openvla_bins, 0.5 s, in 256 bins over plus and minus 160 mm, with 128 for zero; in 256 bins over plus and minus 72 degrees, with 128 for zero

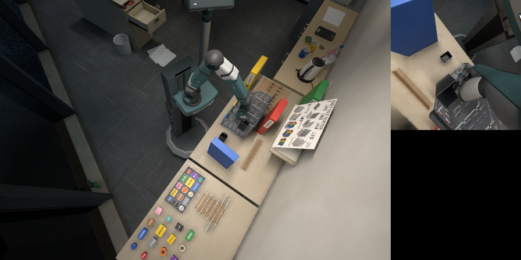R 367 -63 1324, 62 55 56, -64 -6 77, 0, tips 21 64 112, 23 75 98, 4 77 104. Base. Camera 2286, 3 -36 -93

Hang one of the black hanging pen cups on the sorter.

127 130 135 128 128 128 0 128 128 128 128 128 128 128 128 128 128 128 128
